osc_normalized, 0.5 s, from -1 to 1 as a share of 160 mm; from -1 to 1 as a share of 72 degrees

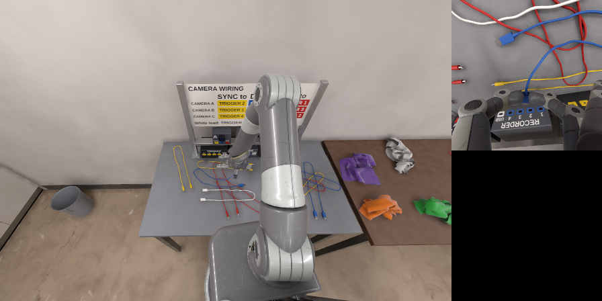R 578 -14 84, 30 -10 -95, 39 92 3, 8, tips 0 -18 159, 30 124 157, 0 13 160, -30 126 156. Base. Camera 15 146 988, 61 -9 -79, -14 -99 0

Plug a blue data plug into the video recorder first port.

[0.279, 0.068, -0.187, -0.029, -0.079, 0.241, 1.00, 0.000, 0.000, 0.000, 0.000, 0.000, 0.000, 0.000, 0.000, 0.000, 0.000, 0.000, 0.000, 0.000, 0.000, 0.000]
